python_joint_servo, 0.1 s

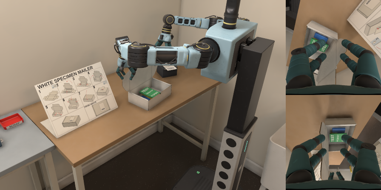R joints 71 40 -69 88 89 -86 -134, 520 -128 247, -3 31 -95, -100 1 4, 34, tips 19 -25 131, 19 25 131, -19 25 131, -19 -25 131. L joints 99 55 -108 96 101 -68 -115, 513 226 233, 6 -21 -98, 90 44 -4, 34, tips 19 25 131, 19 -25 131, -19 -25 131, -19 24 131. Torso joints 848. Base. Camera -428 1284 991, 52 -67 -53, -78 -62 1
right.servo_j([1.243, 0.692, -1.205, 1.533, 1.560, -1.503, -2.340])
right.gripper.move(0.034)
right.move_thumb(0.019, -0.025, 0.131)
right.move_index(0.019, 0.025, 0.131)
right.move_middle(-0.019, 0.025, 0.131)
right.move_ring(-0.019, -0.025, 0.131)
left.servo_j([1.733, 0.951, -1.890, 1.680, 1.771, -1.192, -2.012])
left.gripper.move(0.034)
left.move_thumb(0.019, 0.025, 0.131)
left.move_index(0.019, -0.025, 0.131)
left.move_middle(-0.019, -0.025, 0.131)
left.move_ring(-0.019, 0.024, 0.131)
torso.move(0.848)
base.move(0.000, 0.000, 0.000)

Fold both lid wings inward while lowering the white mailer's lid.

right.servo_j([1.247, 0.691, -1.204, 1.534, 1.560, -1.507, -2.336])
right.move_index(0.019, 0.026, 0.131)
left.servo_j([1.728, 0.928, -1.873, 1.609, 1.860, -1.213, -2.287])
left.move_thumb(0.018, 0.025, 0.132)
left.move_ring(-0.019, 0.025, 0.131)
torso.move(0.846)
